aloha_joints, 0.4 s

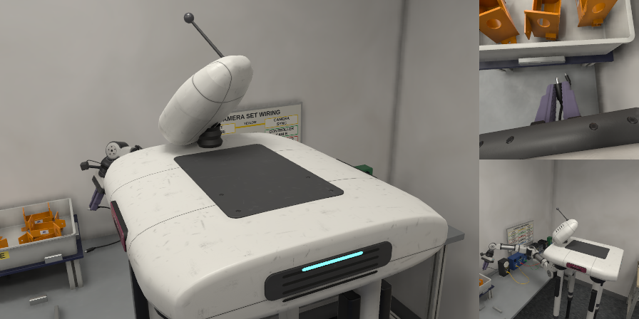R joints 24 98 -83 66 113 -76 -57, 881 210 200, 7 48 -87, 98 12 15, 11. Torso joints 604. Base. Camera -637 278 838, 87 -37 -32, -40 -92 -3
[0.415, 1.704, -1.457, 1.145, 1.967, -1.332, -0.998, 0.10, 0.604, 0.000, 0.000, 0.000]

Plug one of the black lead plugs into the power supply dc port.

[0.463, 1.808, -1.350, 1.146, 2.041, -1.337, -0.833, 0.00, 0.604, 0.000, 0.000, 0.000]
